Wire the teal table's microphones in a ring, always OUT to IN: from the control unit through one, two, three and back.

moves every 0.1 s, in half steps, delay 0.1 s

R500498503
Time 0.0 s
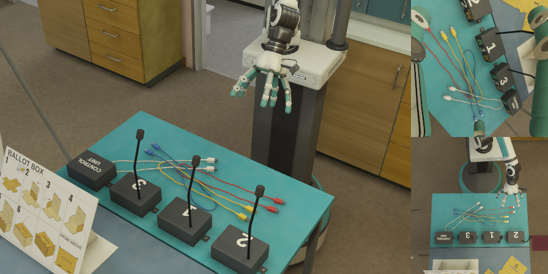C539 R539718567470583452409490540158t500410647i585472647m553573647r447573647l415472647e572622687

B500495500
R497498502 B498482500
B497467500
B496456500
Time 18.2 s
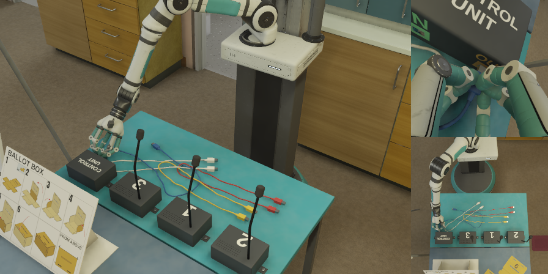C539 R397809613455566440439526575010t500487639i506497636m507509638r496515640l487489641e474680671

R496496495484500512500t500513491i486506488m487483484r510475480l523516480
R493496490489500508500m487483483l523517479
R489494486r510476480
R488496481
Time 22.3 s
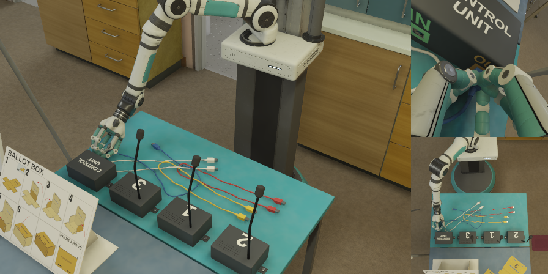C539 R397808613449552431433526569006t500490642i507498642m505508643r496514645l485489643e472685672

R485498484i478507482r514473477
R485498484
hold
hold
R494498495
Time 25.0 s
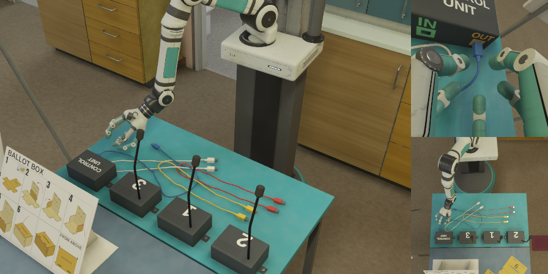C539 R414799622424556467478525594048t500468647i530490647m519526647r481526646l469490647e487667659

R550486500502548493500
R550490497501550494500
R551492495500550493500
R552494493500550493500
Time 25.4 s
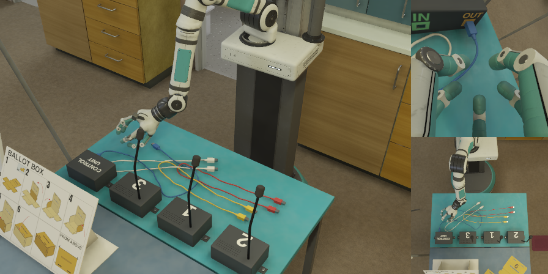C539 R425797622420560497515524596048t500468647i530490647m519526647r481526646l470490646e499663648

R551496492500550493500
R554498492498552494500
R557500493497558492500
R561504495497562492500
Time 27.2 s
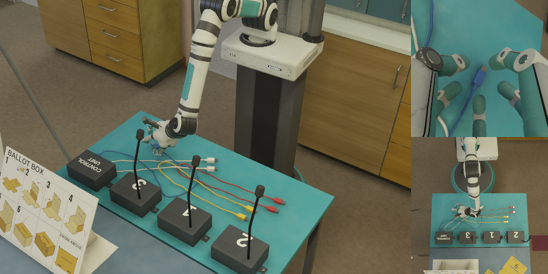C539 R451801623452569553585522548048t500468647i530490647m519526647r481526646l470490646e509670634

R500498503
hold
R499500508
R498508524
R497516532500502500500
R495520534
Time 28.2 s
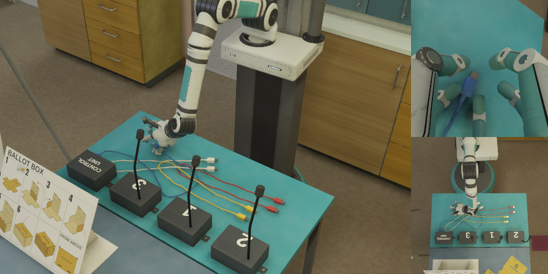C539 R449807631452569554585522548048t500468647i530490647m519526647r481526646l470490646e506672635

R500512503t500503500i497501500m498497500r501498500l502501500
R501506502t500503499i497501499m498497499r502498499l502501499
R502502499t500508497i490503496m493491496r506492497l510503497
R502502499t500502500i498501500m499498500r501499501l501500501
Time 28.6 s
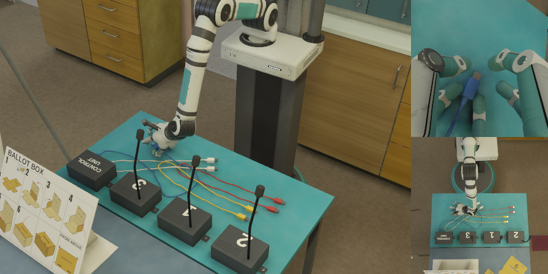C539 R449810631452569554585522548043t500471646i528491646m517524646r482524646l471491646e505675635

R503502500t500501501i499500501m499499501r501498501l502500501
Rt500502499i496501498m497496498r503496498l504502498
Rt500513494i483506491m489485491r511485491l518506491
Rt500516492i478507488m486481488r514481488l522507488
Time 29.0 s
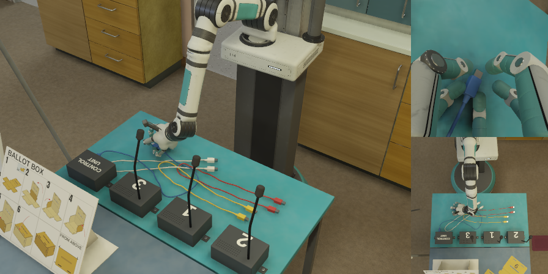C539 R450810630452569554585522548032t500475645i522493644m513518644r486520645l477492645e505675634

Rt500513494l518508490
Rt500507496i490504494m494491493r506484490l514510490
Rt500501500i498501500m497496498r501491496l508510495
Rt500499500i500501500m498497498l506509495
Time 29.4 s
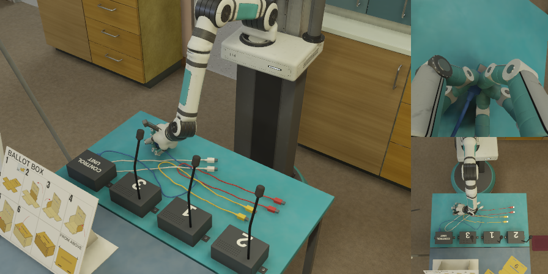C539 R450810630452569554585522548010t500487639i508497637m506508639r495515641l486489641e505675634

Rt500504498i493503496m494492494r504486492l513512491
Rt500506496i492503494m493491492r505485490
R500494500l514512490
R501488502t500505497i493503495
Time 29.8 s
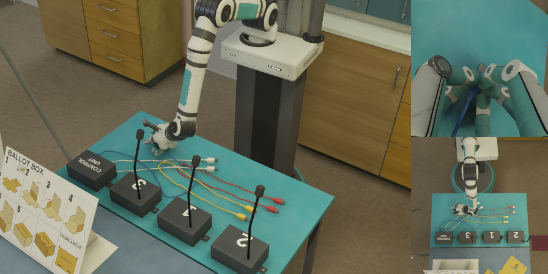C539 R450810630452569554585522548010t500488639i507497637m507508639r496515641l487489641e506675634

R500478503
R500470503
R498476501
R501488502
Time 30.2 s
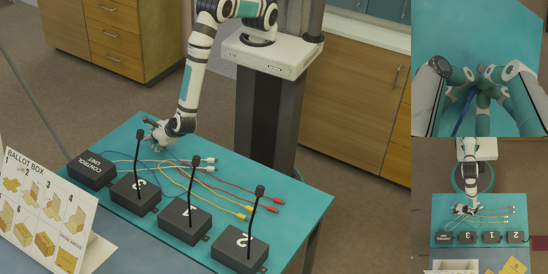C539 R450805630452569554585522548009t500488639i507497637m507508639r496515641l487489641e507671636

hold
hold
R507486490500494500500
R516470475498486501500
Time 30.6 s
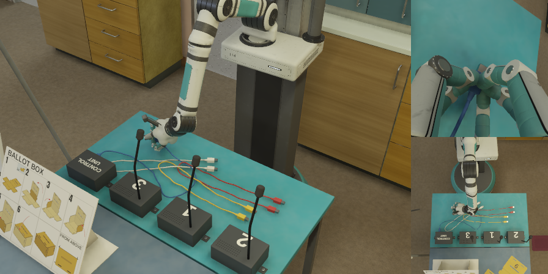C539 R450804630452569554585522548009t500488639i507497637m507508639r496515641l487489641e507671636

R535460454498472501500
R551458435500458500500l513512490
R564466422500448500500
R574476415498444501500
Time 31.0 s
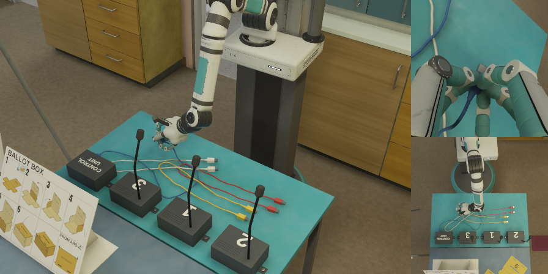C539 R458796618440569539570522568009t500488639i507497637m506508639r496515641l487489641e516663635

R581484415497442500500
R585490419499442498500
R586494421499442498500
R585498419497442500500
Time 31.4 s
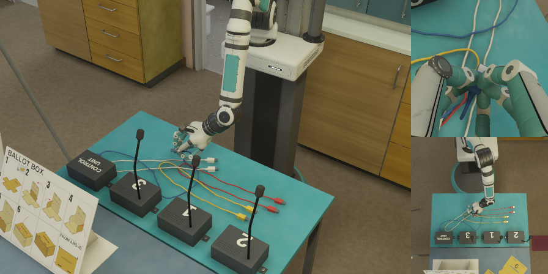C539 R476793598429569509534523591009t500488639i507497637m506508639r496515641l487489641e531658633

R583504418497442500500
R581510417499442498500
R575516414499442498500
R565522409499442498500
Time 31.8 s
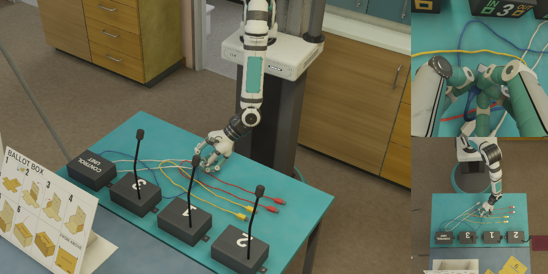C539 R494795578432570478492523597009t500488639i507497637m507508639r496515641l487489641e541657631

R549532406499442498500
R535538407498444497500
R519536418496452498500
R504530432497462500500
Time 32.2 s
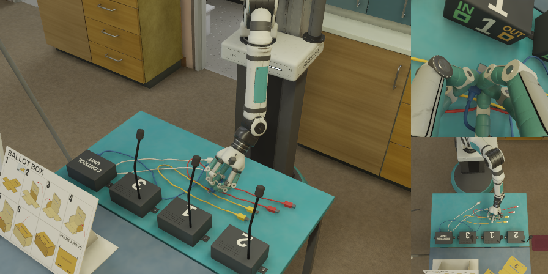C539 R505803556448570452453524585009t500488639i507497637m507508639r496515641l487489641e543663627

R493524443499476498500
R485518454499488498500
R484512465
R485508474
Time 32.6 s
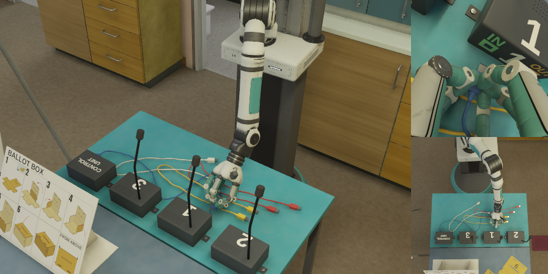C539 R504808543456570444440524577009t500488639i507497637m507508639r496515641l487489641e539672622

R489502486
hold
hold
hold
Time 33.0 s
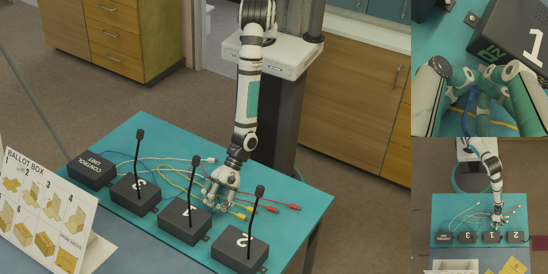C539 R503809541456570444440524577009t500488639i507497637m507508639r496515641l487489641e538674622

hold
R498498501
R495498496494502502500
R491498492490502503500
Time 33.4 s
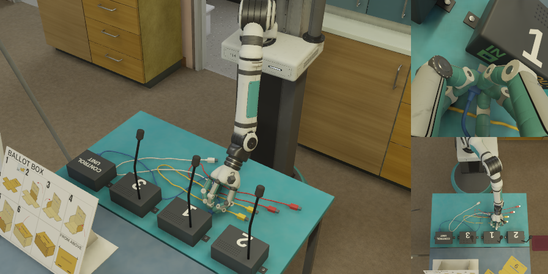C539 R503809541456569443441525577009t500488639i507497637m507508639r496515641l487489641e538674622

R491498492
R491498492497500500500
R492498493
R492498493
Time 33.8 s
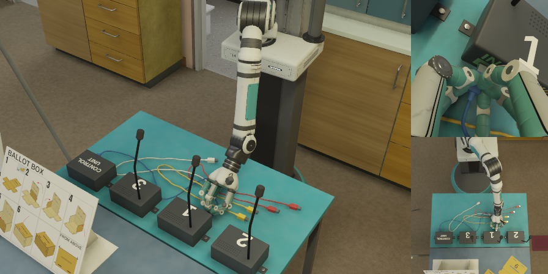C539 R501809538455567441441528576009t500488639i507497637m507508639r496515641l487489641e537676621

Rm493491493
hold
hold
R495496496490500507500
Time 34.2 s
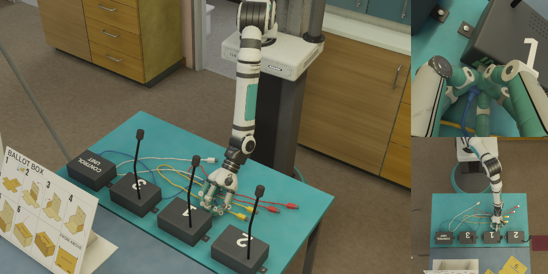C539 R500809538455567441441528576009t500488639i507497637m506508639r496515640l487489641e537676621

R494496495482500513500t500511492i485506488m488483484r509478482l522516481
R492496489486500511500t500513491i483506486m486482482r510476480l524516479
R487494482t500513491r510476480
R483494478t500514491i483506486m485479480r511474479l526518478
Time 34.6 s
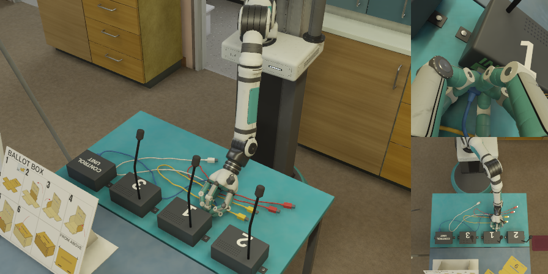C539 R499809536451559436439530574008t500489639i504498635m506508639r497514639l488489640e537679619

R483496480t500515490
R485496484
hold
R489498488
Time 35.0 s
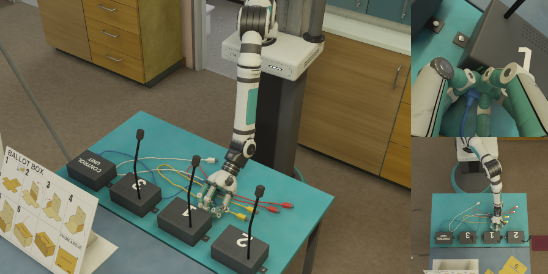C539 R498808535451559436439530573008t500490639i503499635m506509639r498514640l489489640e537680619

hold
Rt500514490r511475480l525517478
R495498496t500509494i490503492m488484486r508479485l520515484
R500498503t500496502i506498504m499498499r498493498l504508497
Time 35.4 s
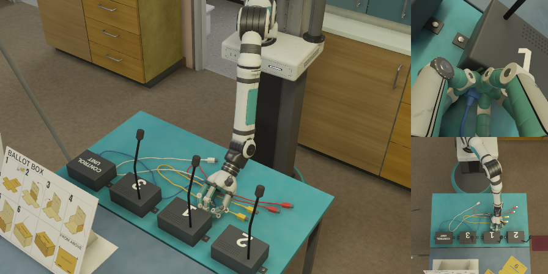C539 R498809535451559435439530573008t500490639i503499635m506509639r498514640l489488640e537680619

R501498504t500483507i521493510m509512506r488507506l488502505
Rt500482507i523493510m510515507r485510507l483501506
R500498503t500484506i523493509m508513505r486512506l483501506
R496494498t500487504i523493508r488509503l486501503
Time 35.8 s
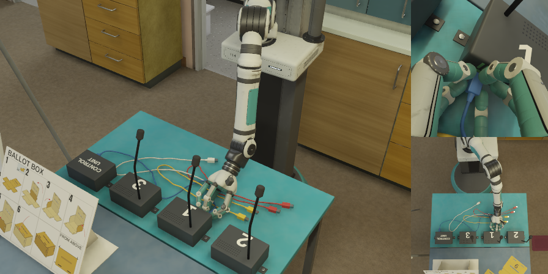C539 R499809536451559436439530573031t500478644i514495641m515519645r487521645l477489645e537680619

R500486500498496507500t500489504i523493508r496502501l496501501
R505480504494492515500t500494503i516495507m500500501r498499501l502502500
R505484504495492514500t500505501i504498505m497496501r504495500l507502500
R501492502498496507500t500512499i497500503m495494500r506493500l510503500
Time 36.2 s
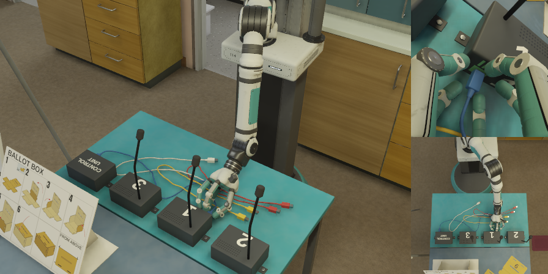C539 R500807537450553432434527570043t500470648i523493645m517523647r482524647l472491647e538679619

R498498501t500513499i492502501m493492499r507491499l511503499
R500502503t500507499i496501500m496495499r507490499l509503499
R501500504t500506500i495502500m497495500r500500499l500501499
R501500504t500505500i496501500m497496500
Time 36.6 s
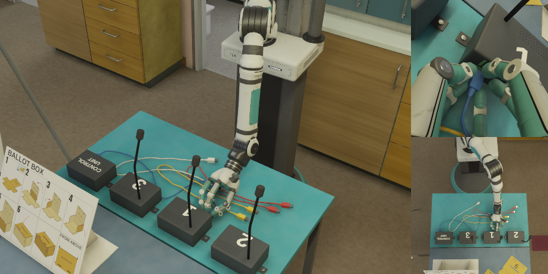C539 R501807537450553432433526570024t500482647i517495647m511515647r488519648l479491648e538680619

R501502504t500503499i496501498m498497498r503493497l507504497
R502504506t500513491i481506487m488484487r515477487l525510487
Rt500522485i470509476m482475477r521468476l535513476
Ri475508480m485479481l531514477
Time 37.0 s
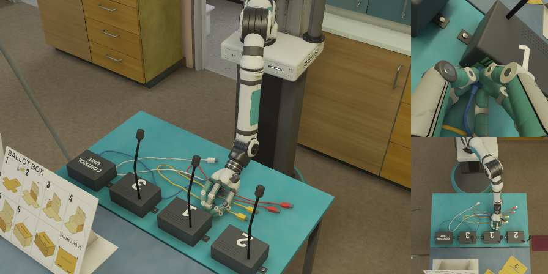C539 R501808538450553432433526570010t500489644i508497642m506509643r494516645l485491645e538681619

Rt500511493i486505490m489486488r510478485l521512485
Rt500509494i489503492m491487490r509480487l518512487
Rt500508495i491502494m492489492r508481489l517511489
hold
Rr507481489l516511489
R498494501t500508496i491503494
Rm492489492l516510489
Rt500508495l517511489
Rt500510494i489503493m491487491r509480487l518511488
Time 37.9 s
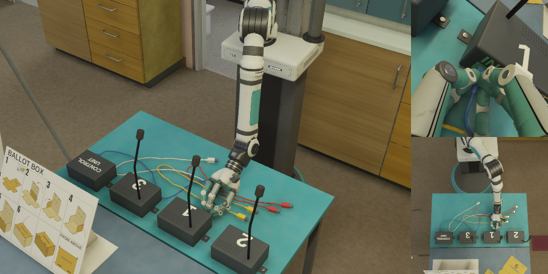C539 R501808538450553432433526570010t500489644i506498641m507509643r494516646l486491646e538680619

Ri488504492m490487490r509479487l519512487
hold
Ri489503492m491487490
R496496498t500509495i490503493m492488491r508480488l518511488
R492496493i491503494l517511489
R490494490t500508495m492489492r508481489
R486494485l516511489
R485494484i492502495l516510490
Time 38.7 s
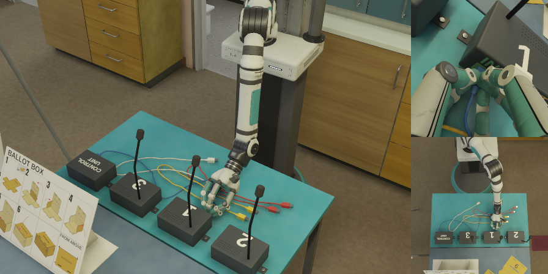C539 R501808538450553432433526570010t500490644i506499642m506509644r494516646l486491646e538680619

Rt500507496m493489493r507482490
Rr507481489
Ri491502494
hold
R488496487i492502495
hold
R485496484r507482490
